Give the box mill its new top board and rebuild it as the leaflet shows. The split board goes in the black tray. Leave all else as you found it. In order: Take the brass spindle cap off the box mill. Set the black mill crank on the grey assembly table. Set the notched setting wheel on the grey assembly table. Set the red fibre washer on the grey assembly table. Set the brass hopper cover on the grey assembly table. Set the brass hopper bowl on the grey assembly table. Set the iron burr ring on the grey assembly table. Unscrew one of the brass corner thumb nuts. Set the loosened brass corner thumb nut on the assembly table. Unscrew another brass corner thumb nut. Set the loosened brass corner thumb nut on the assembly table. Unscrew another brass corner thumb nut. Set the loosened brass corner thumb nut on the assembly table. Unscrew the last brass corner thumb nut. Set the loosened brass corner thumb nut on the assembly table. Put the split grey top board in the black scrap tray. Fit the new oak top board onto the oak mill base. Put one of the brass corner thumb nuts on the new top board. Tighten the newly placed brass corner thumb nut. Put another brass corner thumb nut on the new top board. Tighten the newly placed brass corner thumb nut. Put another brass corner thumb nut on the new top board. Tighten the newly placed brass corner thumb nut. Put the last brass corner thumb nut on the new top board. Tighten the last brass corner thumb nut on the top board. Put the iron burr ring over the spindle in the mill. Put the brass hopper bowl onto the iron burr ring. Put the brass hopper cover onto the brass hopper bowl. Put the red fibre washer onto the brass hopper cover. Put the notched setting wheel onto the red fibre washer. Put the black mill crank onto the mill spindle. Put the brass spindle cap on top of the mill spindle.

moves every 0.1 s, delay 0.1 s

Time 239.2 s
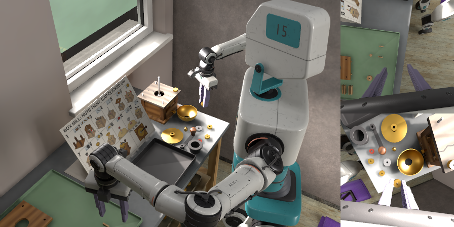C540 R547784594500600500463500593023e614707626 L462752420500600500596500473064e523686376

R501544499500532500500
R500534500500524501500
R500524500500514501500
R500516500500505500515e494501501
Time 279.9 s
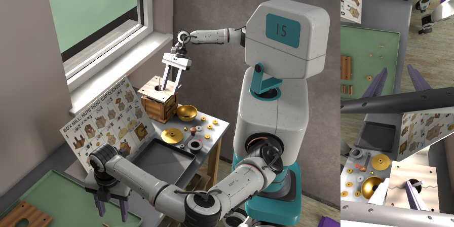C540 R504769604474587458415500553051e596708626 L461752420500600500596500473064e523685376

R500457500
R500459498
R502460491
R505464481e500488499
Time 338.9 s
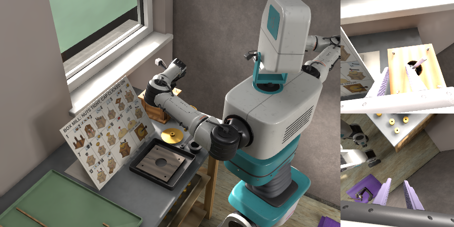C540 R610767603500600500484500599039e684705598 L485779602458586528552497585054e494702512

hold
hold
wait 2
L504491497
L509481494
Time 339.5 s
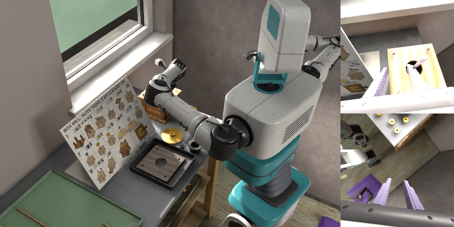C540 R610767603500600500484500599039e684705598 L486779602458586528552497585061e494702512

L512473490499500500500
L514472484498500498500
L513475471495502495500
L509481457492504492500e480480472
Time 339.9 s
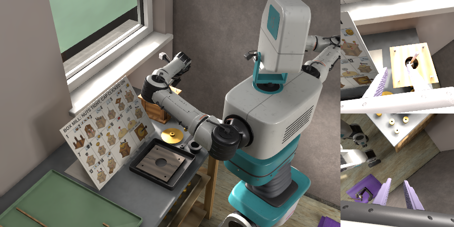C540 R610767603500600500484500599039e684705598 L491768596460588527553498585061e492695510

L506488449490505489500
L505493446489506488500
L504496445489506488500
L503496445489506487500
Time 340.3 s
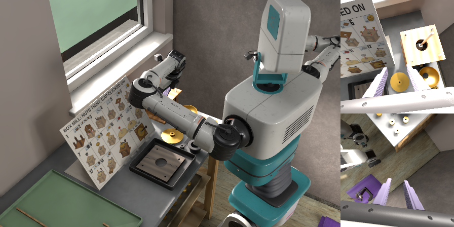C540 R610767603500600500484500599039e684705598 L494763574476595517559501580061e482689496

L504495445489506487500
L504494447490506487500
L503495456492505489500
L502497468493503492500
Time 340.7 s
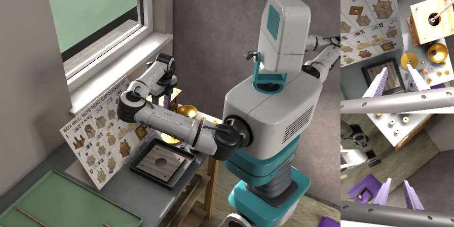C540 R610767603500600500484500599039e684705598 L495760551494600505566500575061e475690479

L502499483496502495500
L501500495498501498500
hold
hold
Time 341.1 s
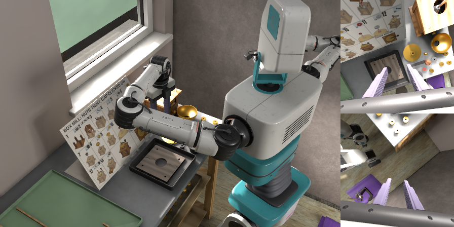C540 R610767603500600500485500599039e684705598 L496760545500600500568500573061e473690473

B500500501
B500500508
B500500520
L499500499 B499500534
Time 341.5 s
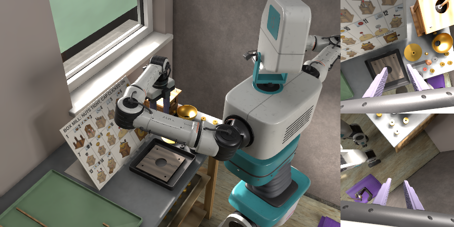C540 R608767603500600500483500599039e683705598 L495760543500600500567500574061e473690472

R499500500 B499500547
B499500558
R499500500 L500500499 B499500566
B499500571
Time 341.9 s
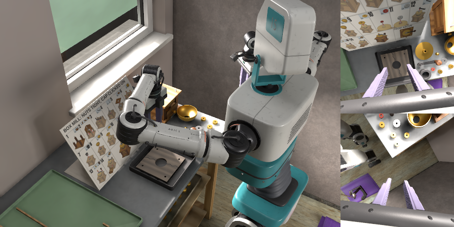C540 R591767603500600500468500595039e668705609 L488760527500600500555500583061e476690455

B499500573
R500500499 B499500573
L500500500 B499500570
B499500564
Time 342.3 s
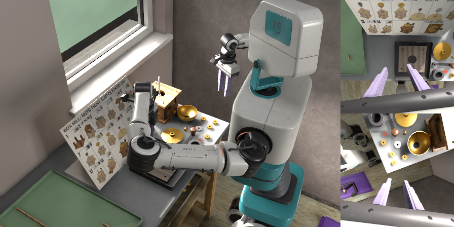C540 R566767598500600500448500586039e640705621 L482760501500600500535500594061e487690429

B499500554
B499500543
L500500501 B500500530
R501500501 B500500516
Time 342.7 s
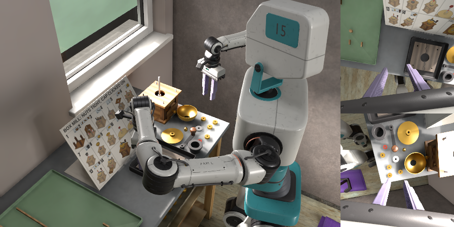C540 R550767591501600500436500577039e617705625 L482760482500600500521500598061e499691410

L500500502
R501500501
hold
hold
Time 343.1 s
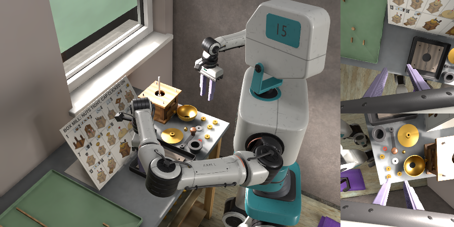C540 R548767591500600500434500576039e614705626 L482760481500600500519500598061e501690408

hold
R507511499
R513524497
R517535496
R517541496
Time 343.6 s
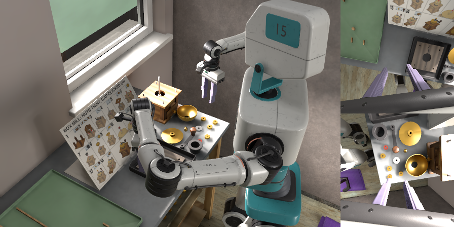C540 R551772590500600500434500576039e617706625 L482760481500600500519500598061e501690408

R517544496
R516543497
R513535497
R510524498
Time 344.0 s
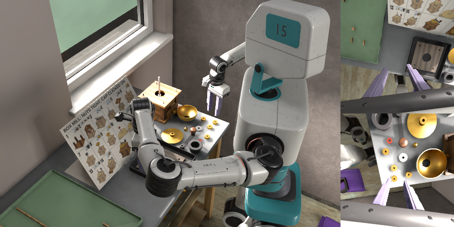C540 R558791588500600500434500575039e622706624 L482760481500600500519500598061e501690408

R505512499
hold
R500500500
hold
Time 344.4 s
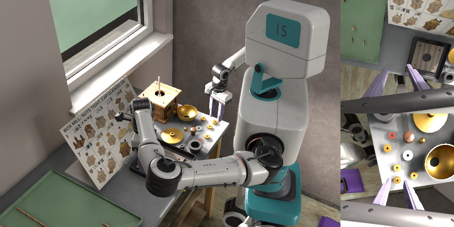C540 R561797588500600500434500575039e622706624 L482760481500600500519500598061e501690408

hold
R500507500
R500513500
R500514500
R499511500
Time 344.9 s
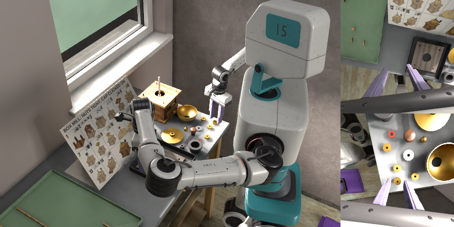C540 R561801588500600500434500576039e621707624 L482760481500600500519500598061e501690408

R500509500
R500508500
R500505500
hold
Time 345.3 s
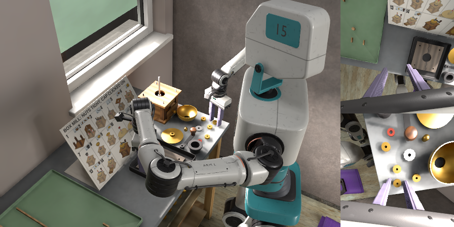C540 R561805588500600500434500576039e619708625 L482760481500600500519500598061e501690408

hold
R500500500500500500461
hold
hold
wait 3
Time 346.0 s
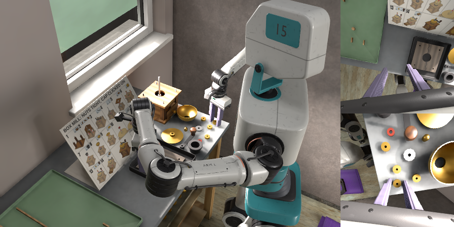C540 R561805588500600500434500576024e619708625 L482760481500600500519500598061e501690408

hold
hold
R495485503500485500500
R488471507500468500500
R478465513500458500500
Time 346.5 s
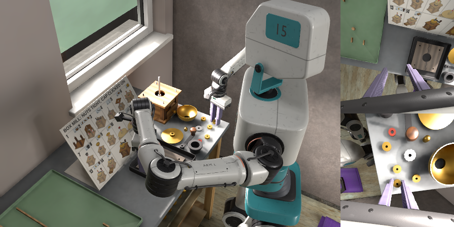C540 R561804588500600500432500574023e619707625 L482760481500600500519500598061e501690408

R470466518500454500500
R464469521500453500500
R463472523500454500500
R462473523500454500500
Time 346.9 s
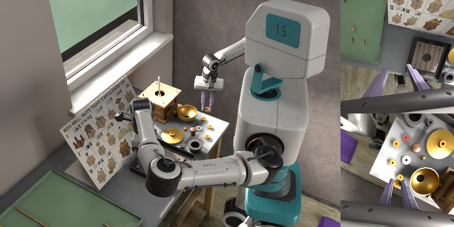C540 R548788595500600500401500511023e616707625 L482760481500600500519500598061e501690408

R461474523501454500500e470497503 Le500501500
R461475523501455500500
R461474524501455501500
R462475523500455500500
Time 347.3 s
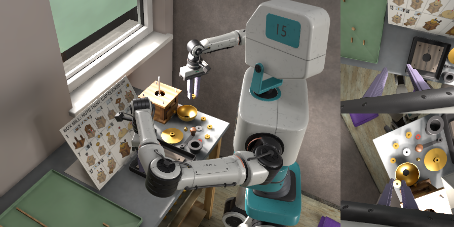C540 R531776606500600499416500446023e603706627 L482760481500600500519500598061e501691408

R463475522501457500500
R469480518501464501500
R478486514501474501500
R489493508501486501500
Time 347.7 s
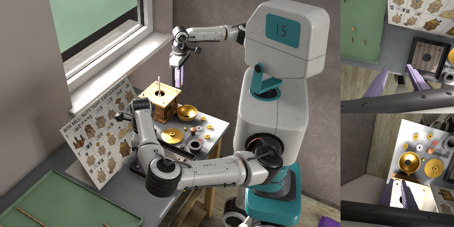C540 R516766615501600499463500407023e590705626 L482760481500600500519500598061e501691408

hold
hold
R500500500
hold
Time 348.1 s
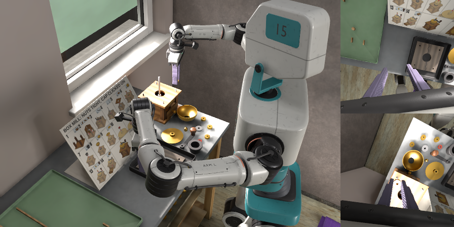C540 R513764617500600500474500403023e587704625 L482760481500600500519500598061e501691408

hold
R500508500
R500516500
R501517501
R500514500
